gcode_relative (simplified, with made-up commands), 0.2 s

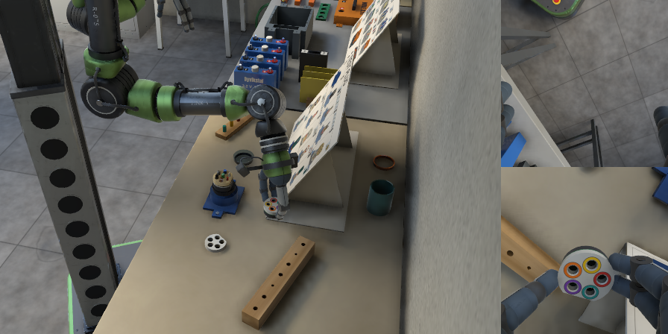R 348 -430 965, 0 0 -100, -3 100 0, 44, tips 0 -31 145, 12 30 147, -12 30 147. L 272 420 1042, 0 0 -100, -51 86 0, 126, tips 0 75 145, 12 -74 147, -12 -74 147. Base. Camera 55 -1268 1802, 21 74 -64, 96 -27 0

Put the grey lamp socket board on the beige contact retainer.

T1 G91 G1 X-21.2 Y44.7 Z7.3 A0.1 B0.2 C-1.9 S29.3
T2 G91 G1 X-0.1 Y0.4 Z-0.1
